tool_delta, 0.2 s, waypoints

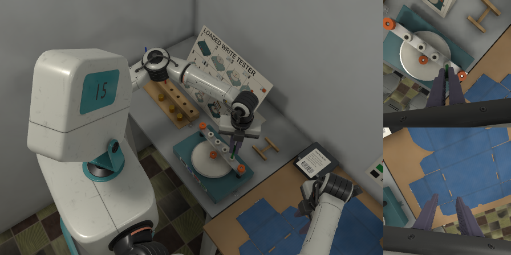R 347 956 305, 0 100 1, 11 1 -99, 40. L 172 1002 581, 0 100 -1, 99 0 -15, 7. Base. Camera 1997, 2 83 56, 100 -2 0

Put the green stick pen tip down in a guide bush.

L500500500500501500517 B501500500
